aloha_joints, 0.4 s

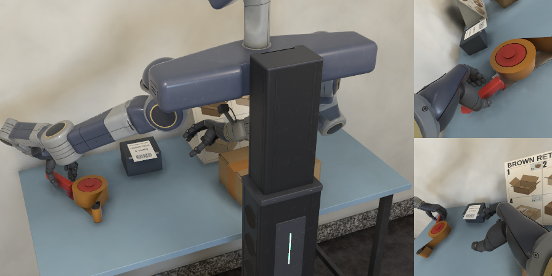R joints 39 39 -129 129 -30 -76 132, 301 86 169, 19 77 -61, 98 -17 9, 72, tips 15 3 125, 24 90 126, 6 90 126, -10 40 66, -21 39 60. L joints 59 68 -84 29 110 -89 -107, 469 464 35, -8 -4 -100, -27 96 -2, 40, tips 15 -19 125, 21 -74 125, 4 -74 125, -13 -78 122, -27 -76 109. Torso joints 570. Base. Camera -1098 550 1053, 81 -30 -51, -36 -93 -2
[1.036, 1.192, -1.468, 0.503, 1.918, -1.554, -1.876, 0.41, 0.015, -0.019, 0.125, 0.021, -0.074, 0.125, 0.004, -0.074, 0.125, -0.013, -0.078, 0.122, -0.027, -0.076, 0.109, 0.673, 0.677, -2.253, 2.244, -0.530, -1.328, 2.303, 0.75, 0.015, 0.003, 0.125, 0.024, 0.090, 0.126, 0.006, 0.090, 0.126, -0.010, 0.040, 0.066, -0.021, 0.039, 0.060, 0.570, 0.000, 0.000, 0.000]

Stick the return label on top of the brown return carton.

[1.127, 1.311, -1.454, 0.701, 1.959, -1.629, -1.713, 0.42, 0.015, -0.019, 0.125, 0.021, -0.074, 0.125, 0.003, -0.073, 0.125, -0.012, -0.075, 0.122, -0.027, -0.076, 0.109, 0.672, 0.677, -2.251, 2.245, -0.528, -1.328, 2.301, 0.75, 0.015, 0.004, 0.125, 0.024, 0.090, 0.126, 0.005, 0.090, 0.126, -0.010, 0.040, 0.065, -0.021, 0.039, 0.060, 0.570, 0.000, 0.000, 0.000]
